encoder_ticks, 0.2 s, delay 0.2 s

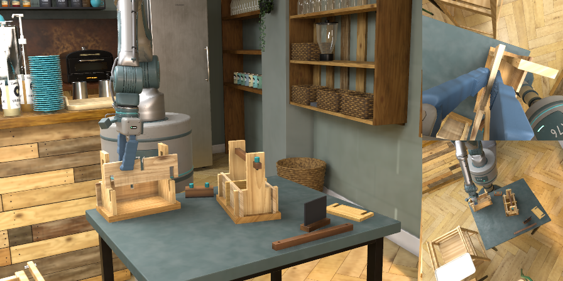R joints 0 31 123 -14 24 -102, 490 -26 143, 5 -10 -99, -91 -42 0, 8. Torso joints 259. Base. Camera 1854 153 481, -98 5 -19, 6 100 -3
2050,2406,3442,1884,2319,887,8,259,0,0,2048

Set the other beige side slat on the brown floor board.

2058,2420,3442,1892,2306,869,0,259,0,0,2048
